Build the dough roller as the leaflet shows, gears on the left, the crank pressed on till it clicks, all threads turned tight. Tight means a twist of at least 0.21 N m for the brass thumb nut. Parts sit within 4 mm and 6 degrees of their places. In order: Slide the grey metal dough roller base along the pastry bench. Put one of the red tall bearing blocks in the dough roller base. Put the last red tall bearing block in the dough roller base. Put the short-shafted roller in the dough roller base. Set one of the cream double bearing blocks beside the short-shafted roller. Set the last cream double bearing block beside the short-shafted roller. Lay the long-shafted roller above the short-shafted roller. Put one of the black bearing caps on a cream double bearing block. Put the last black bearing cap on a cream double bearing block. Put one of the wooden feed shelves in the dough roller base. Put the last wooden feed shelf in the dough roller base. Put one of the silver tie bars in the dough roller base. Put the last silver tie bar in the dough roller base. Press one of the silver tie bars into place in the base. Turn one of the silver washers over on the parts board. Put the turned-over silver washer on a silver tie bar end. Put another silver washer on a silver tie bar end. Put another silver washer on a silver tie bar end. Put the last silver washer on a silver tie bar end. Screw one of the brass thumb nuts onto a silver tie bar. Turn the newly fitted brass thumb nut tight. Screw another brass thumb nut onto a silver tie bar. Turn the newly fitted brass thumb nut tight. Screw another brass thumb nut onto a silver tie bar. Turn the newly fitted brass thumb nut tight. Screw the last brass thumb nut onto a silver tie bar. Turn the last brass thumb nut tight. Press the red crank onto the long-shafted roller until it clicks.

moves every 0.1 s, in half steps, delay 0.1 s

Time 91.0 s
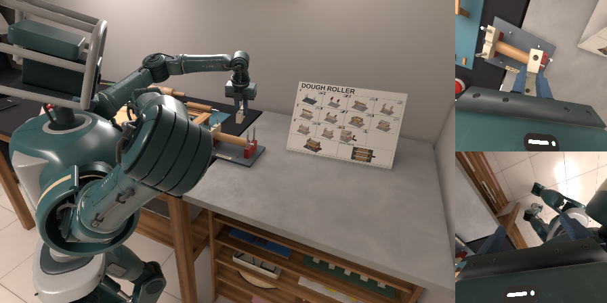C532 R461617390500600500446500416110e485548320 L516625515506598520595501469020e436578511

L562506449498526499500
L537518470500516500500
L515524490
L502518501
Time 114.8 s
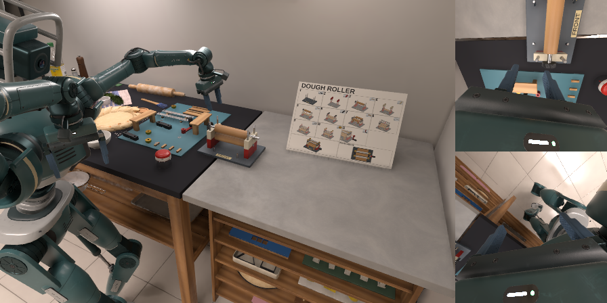C532 R404617408500600500417500444110e400547335 L484629545519598507435518426050e402585560

L443504576481524506500
L448504572484522505500
L456504560485518503500
L467502544489514503500
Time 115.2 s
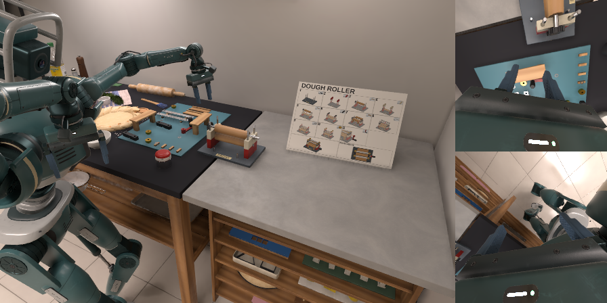C532 R404617409500600500417500444110e400547335 L472629561515598490422505438050e390590567

L478502529494510503500
L491500513496504503500
L495502504
hold
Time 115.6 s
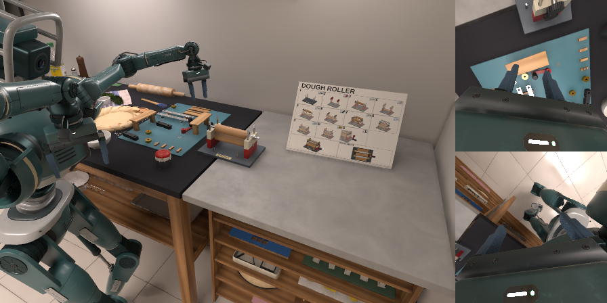C532 R404617409500600500417500444110e399547335 L467630568512598483417500444050e388592568

L500500500
B500499501
B500497509
B500492523
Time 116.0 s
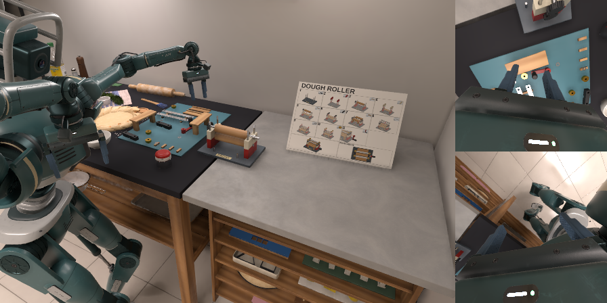C532 R404617408500600500418500443110e400547335 L466630568512598483418500443050e387592568

B500486539
B500482553
B500479562
B500477568
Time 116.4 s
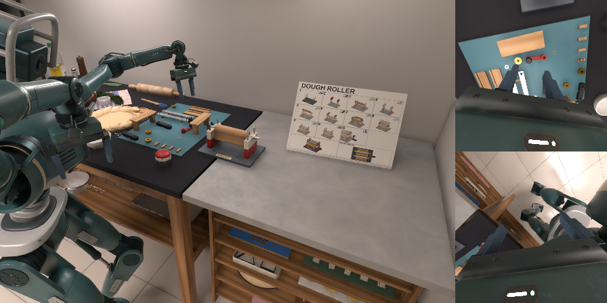C532 R408617409500600500426500433110e410547335 L449630576514598485426500433050e373592566

B500476568
B500478564
B499481554
B499485542
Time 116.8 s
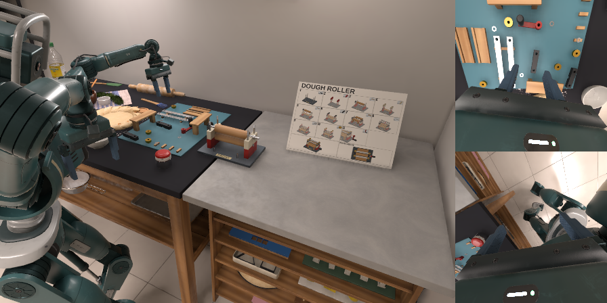C532 R413617410500600500440500420110e430547339 L420630582517598488440500420050e348592557

B500491528
B500497511
hold
hold
